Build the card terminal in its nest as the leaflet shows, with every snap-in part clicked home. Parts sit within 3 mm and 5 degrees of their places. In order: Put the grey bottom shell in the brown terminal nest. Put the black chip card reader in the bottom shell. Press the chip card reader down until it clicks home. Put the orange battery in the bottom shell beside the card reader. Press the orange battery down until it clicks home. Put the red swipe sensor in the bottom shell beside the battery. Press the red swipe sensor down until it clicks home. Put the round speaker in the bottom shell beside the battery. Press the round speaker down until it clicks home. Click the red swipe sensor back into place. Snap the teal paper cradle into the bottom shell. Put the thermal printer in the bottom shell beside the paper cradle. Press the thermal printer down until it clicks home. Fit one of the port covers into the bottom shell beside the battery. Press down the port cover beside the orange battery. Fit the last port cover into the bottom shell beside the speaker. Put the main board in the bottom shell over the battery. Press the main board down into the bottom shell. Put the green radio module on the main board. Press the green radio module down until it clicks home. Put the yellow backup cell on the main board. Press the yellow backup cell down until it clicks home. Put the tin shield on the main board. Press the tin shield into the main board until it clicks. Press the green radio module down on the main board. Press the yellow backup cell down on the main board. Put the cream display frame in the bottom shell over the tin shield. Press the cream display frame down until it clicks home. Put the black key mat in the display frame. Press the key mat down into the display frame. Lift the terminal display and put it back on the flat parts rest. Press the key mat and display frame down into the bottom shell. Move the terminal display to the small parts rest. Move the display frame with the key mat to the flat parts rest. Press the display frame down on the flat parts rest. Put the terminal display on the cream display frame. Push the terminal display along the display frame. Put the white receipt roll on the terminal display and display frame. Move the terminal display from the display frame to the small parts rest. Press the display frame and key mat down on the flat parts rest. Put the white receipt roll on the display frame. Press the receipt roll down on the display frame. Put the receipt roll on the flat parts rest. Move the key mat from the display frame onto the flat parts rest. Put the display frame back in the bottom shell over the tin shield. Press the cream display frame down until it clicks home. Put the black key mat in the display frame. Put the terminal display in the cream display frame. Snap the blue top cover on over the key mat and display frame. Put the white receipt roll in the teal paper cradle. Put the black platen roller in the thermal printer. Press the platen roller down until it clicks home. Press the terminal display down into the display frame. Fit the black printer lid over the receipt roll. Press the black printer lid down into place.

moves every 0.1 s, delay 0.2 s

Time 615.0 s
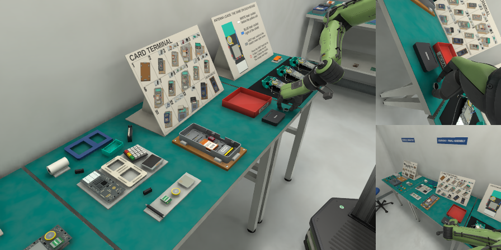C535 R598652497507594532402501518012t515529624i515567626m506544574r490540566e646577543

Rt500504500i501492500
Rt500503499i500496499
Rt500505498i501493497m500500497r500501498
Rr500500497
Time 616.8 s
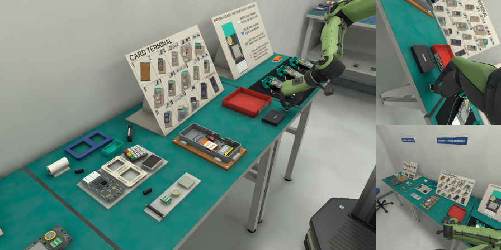C535 R598648497507594532402501518000t516538623i517554624m507544566r490542559e646573543

Rt499502501i500498501m500500505
Rt500506500i501495500
Rt500504499
R500499500t501506498i501494498m500500498r500501498
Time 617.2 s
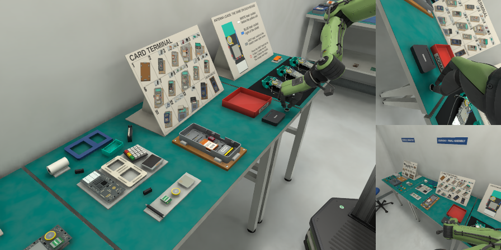C535 R598649497507594532402501518000t515538625i516555626m506544574r490540566e646574543

R500495500t501506498i501493498m500500497r500500497e500495500
R500489500t501507498i501493498m500500497r500500497e501489500
R500484500m500500497r500500497e501484500
R500485500m500500497r500500497e500485500
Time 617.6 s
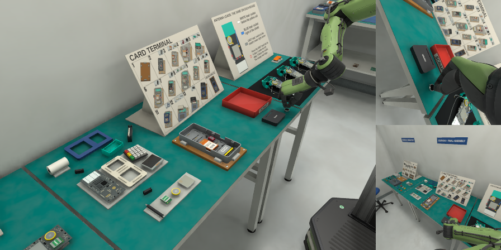C535 R598648497507594532402501518000t515541624i517552626m506544572r490540564e645573543

Rm500500497
R500498500m500500497r500501498
hold
Rr500501499
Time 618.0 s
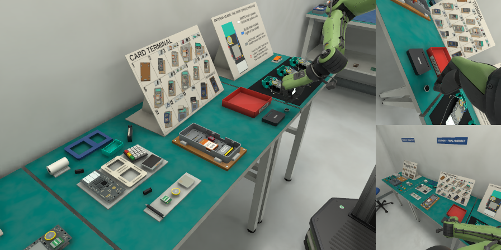C535 R598642497507594532402501518000t515540624i517551626m506544568r490540561e646567543

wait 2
Rt500502499i500501500
Rt500485503i499515503m500500502
Rt500472503i498537502m500500505r500499503
Rt500455499i498549498m500500506r500499505
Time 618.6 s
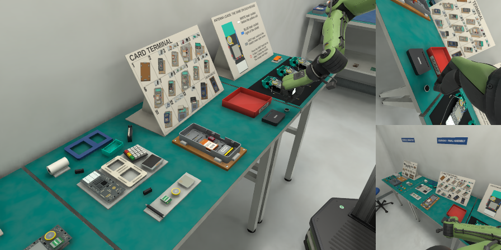C535 R598643497507594532402501518000t515540625i517551626m506544566r490542559e646568543

Rt501465497m500500506r500499506
Rt500476495i500519496m500500502
Rt500489497i500512497m500500501
hold
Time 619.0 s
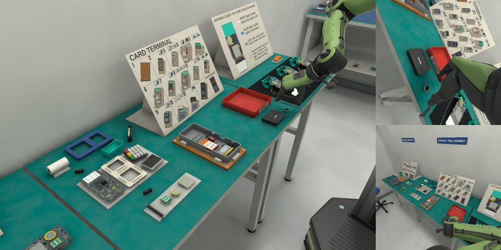C535 R598643497507594532402501518055t515499626i515594627m506544573r490540564e646568543

hold
R501501500498502501500t500506502i500498501
R501503501495505502500t500511503i500493502m500500499r500500498
R501505502492508504500t500507501i500497501m500500501r501500500
